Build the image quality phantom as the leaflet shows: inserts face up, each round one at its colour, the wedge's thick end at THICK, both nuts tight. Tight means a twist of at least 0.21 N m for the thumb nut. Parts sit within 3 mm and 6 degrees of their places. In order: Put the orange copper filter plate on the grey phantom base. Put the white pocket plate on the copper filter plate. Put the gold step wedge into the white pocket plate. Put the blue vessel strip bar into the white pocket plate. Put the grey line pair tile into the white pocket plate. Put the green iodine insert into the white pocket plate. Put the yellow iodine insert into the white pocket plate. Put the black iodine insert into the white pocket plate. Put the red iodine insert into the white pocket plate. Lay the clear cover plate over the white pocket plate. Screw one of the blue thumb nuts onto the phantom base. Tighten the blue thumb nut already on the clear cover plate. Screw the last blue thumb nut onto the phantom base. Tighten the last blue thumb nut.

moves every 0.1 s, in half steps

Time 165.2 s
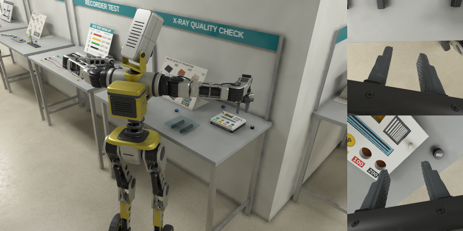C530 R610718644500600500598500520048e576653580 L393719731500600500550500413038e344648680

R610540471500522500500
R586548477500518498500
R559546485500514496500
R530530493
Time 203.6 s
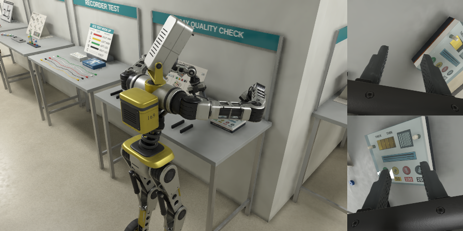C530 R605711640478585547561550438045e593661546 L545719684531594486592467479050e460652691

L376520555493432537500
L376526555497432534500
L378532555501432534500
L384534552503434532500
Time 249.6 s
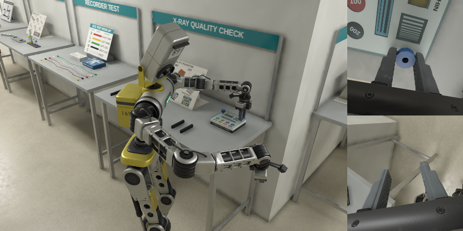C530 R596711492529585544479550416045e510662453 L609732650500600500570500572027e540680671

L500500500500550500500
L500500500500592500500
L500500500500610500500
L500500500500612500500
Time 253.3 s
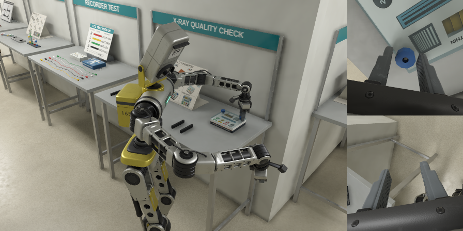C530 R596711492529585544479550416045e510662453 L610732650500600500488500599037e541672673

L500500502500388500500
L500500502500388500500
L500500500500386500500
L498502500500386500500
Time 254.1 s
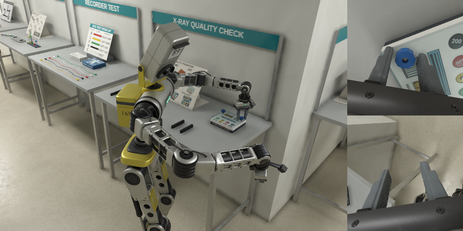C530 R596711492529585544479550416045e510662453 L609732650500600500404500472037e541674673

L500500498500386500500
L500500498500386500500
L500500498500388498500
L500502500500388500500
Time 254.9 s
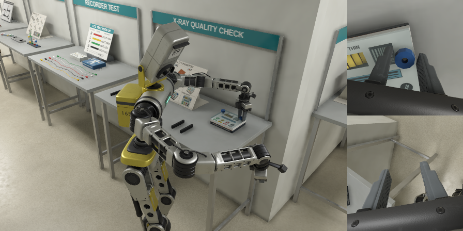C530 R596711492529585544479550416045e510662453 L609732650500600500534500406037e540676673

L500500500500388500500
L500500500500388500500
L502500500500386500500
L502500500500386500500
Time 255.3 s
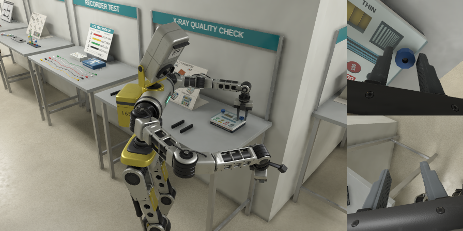C530 R596711492529585544479550416045e510662453 L609732650501600500597500476037e540678672

L500500500500386502500
L500500500500386500500
L502500500500388500500
L500500500500414500500
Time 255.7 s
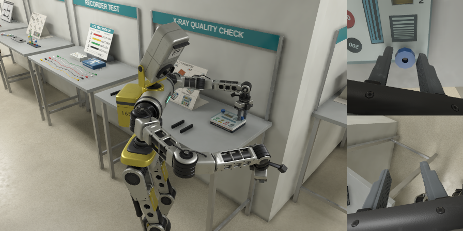C530 R596711492529585544479550416045e510662453 L610732650500600500581500558037e541680671

L500500500500458500500
hold
hold
L500500500500502500464
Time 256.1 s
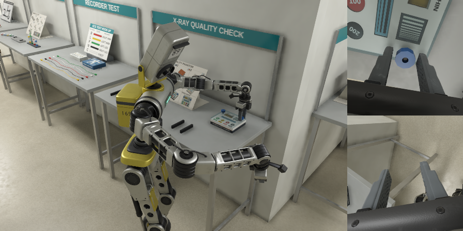C530 R596711492529585544479550416045e510662453 L609732650500600500569500572037e541680671

hold
L500500500500500500500
hold
L500500500500508500500
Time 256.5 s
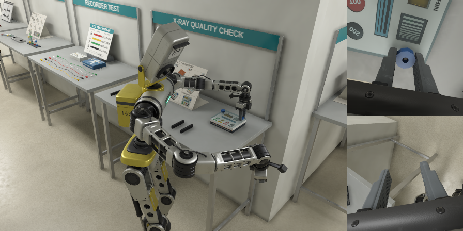C530 R596711492529585544479550416045e510662453 L609732650500600500570500572026e541680671

L500500500500548500500
L500500500500592500500
L500500500500610500500
L500500500500612500500
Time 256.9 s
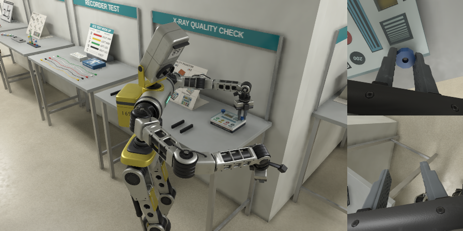C530 R596711492529585544479550416045e510662453 L609732650500600500599500512026e540679671

L500500500500612500500
L500500500500614500500
L500500500500614500500
L500500500500614500500
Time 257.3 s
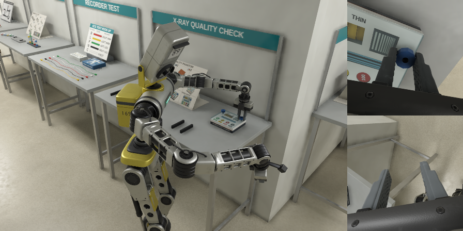C530 R596711492529585544479550416045e510662453 L609732650500600500580500440026e540677672

L500500502500614500500
L500500502500614500500
L500500502500612500500
L502500500500612500500
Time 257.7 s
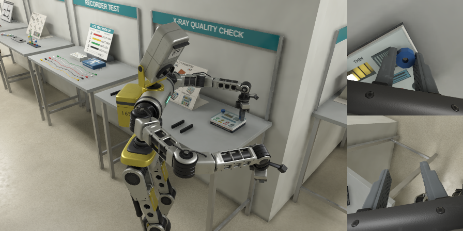C530 R596711492529585544479550416045e510662453 L609732650500600500495500400026e540675673

L502500500500614500500
L502500500500614498500
L502500500500614498500
L502500500500614500500
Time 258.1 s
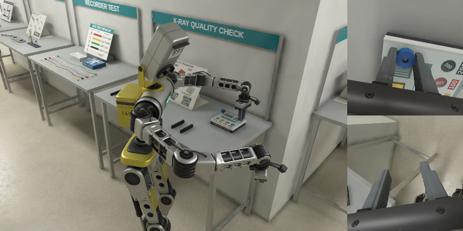C530 R596711492529585544479550416045e510662453 L609732650500600500428500431026e541674673

L502500500500614498500
L502500500500614498500
L502500500500614498500
L502500500500612500500
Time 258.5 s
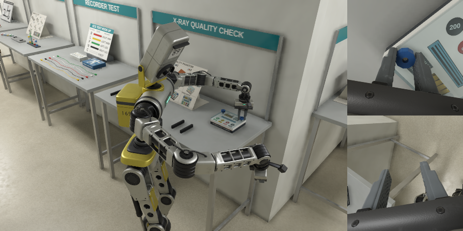C530 R596711492529585544479550416045e510662453 L609732650499600500402500522026e541673673

L502500500500612500500
L502500498498614500500
L502500498498614500500
L502500498498614500500
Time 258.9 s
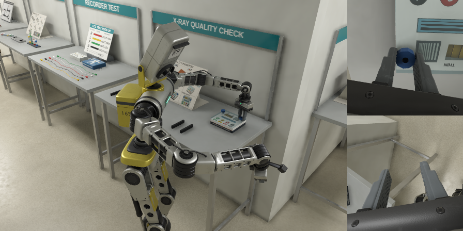C530 R596711492529585544479550416045e510662453 L610732650499600500454499589026e542672673

L500500498498614500500
L500500498498606500500
L500500500498564500500
L500500500498522500500
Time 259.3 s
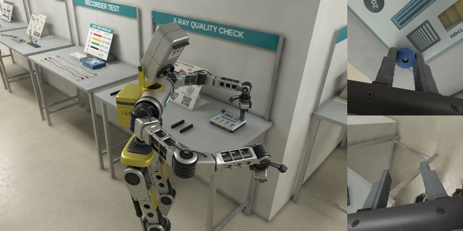C530 R596711492529585544479550416045e510662453 L610732650500600501513499599026e542672673

hold
hold
L500500500498500500510
hold
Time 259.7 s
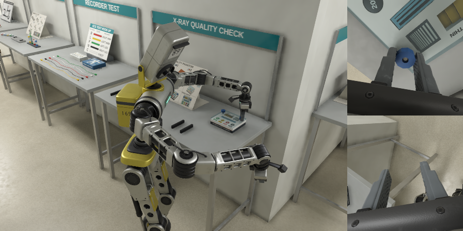C530 R596711492529585544479550416045e510662453 L610732650500600501514499599027e542672673

hold
hold
L500500500500492500500
L500500500500452500500
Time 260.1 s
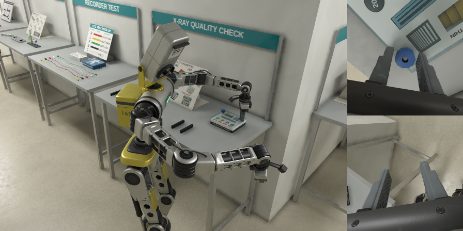C530 R596711492529585544479550416045e510662453 L610732650500600500506500600036e542672673

L500500500500408500500
L500500500500390500500
L500500500500388500500
L498502500500386500500
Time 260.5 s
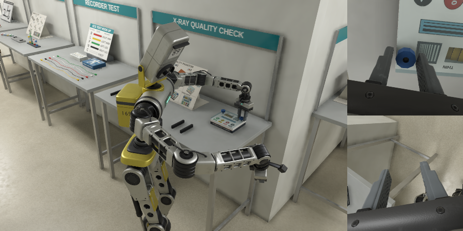C530 R596711492529585544479550416045e510662453 L610732650500600500431500572036e541672673

L498502500500386500500
L500500502500386500500
L500498500500386500500
L498500500500388500500
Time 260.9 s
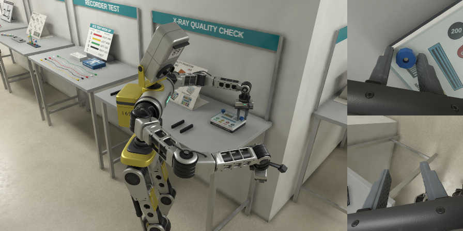C530 R596711492529585544479550416045e510662453 L609732650500600500400500493036e541673673

L498500500500388500500
L500500500500386500500
L500500498500386500500
L500500498500386500500
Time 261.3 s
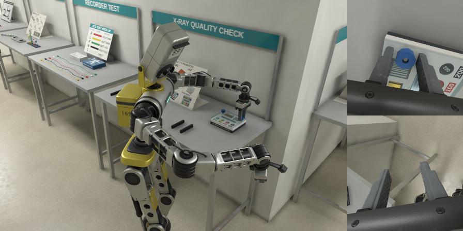C530 R596711492529585544479550416045e510662453 L609732650500600500441500419036e541674673

L500500498500388500500
L500502500500388500500
L500500500500386500500
L500500498500386500500
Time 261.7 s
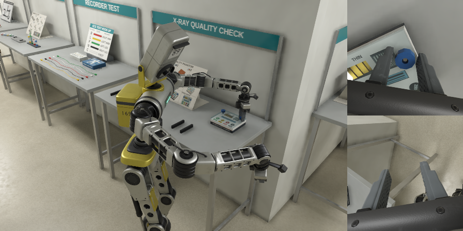C530 R596711492529585544479550416045e510662453 L609732650500600500524500403036e540676673

L500500498500386500500
L500500500500386500500
L500500500500388500500
L500500500500388500500
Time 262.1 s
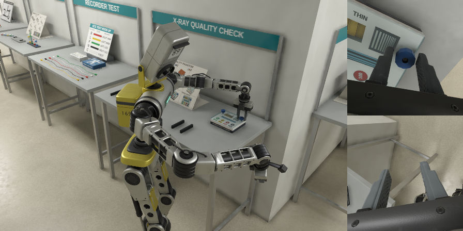C530 R596711492529585544479550416045e510662453 L609732650500600500589500455036e540677672

L502500500500386500500
L502500500500386502500
L500500500500386502500
L500500500500388500500
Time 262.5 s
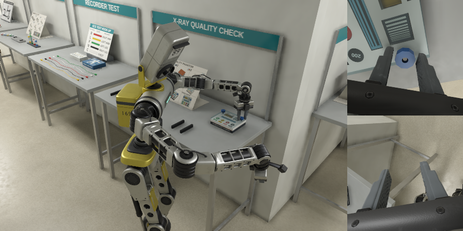C530 R596711492529585544479550416045e510662453 L609732650500600500595500530036e541679671

L502500500500396500500
L500500500500434500500
L500500500
hold
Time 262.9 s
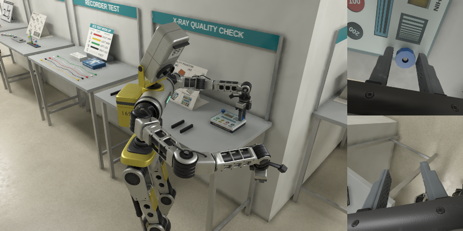C530 R596711492529585544479550416045e510662453 L610732650500600500569500572036e540680671

hold
L500500500500500500465
hold
L500500500
hold
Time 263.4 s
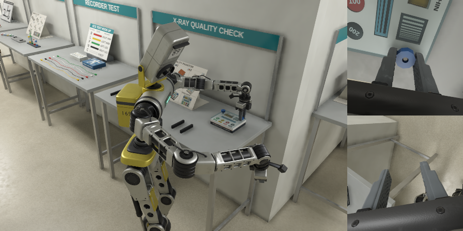C530 R596711492529585544479550416045e510662453 L610732650500600500569500572026e540680671

L500500500500508500500
L500500500500550500500
L500500500500594500500
L500500500500612500500
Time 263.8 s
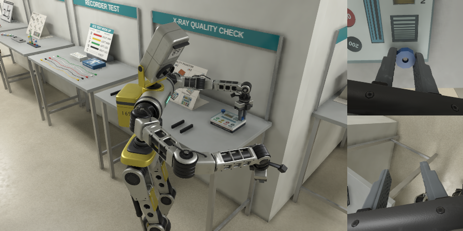C530 R596711492529585544479550416045e510662453 L609732650500600500591500542026e541679671

L500500500500614500500
L500500500500614500500
L500500500500616500500
L500500500500616500500
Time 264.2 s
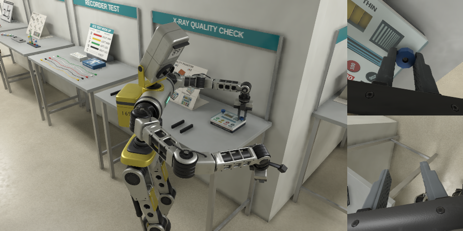C530 R596711492529585544479550416045e510662453 L609732650500600500590500457026e540677672

L500500500500616500500
L500500500500616500500
L500500502500616500500
L502500500500616500500
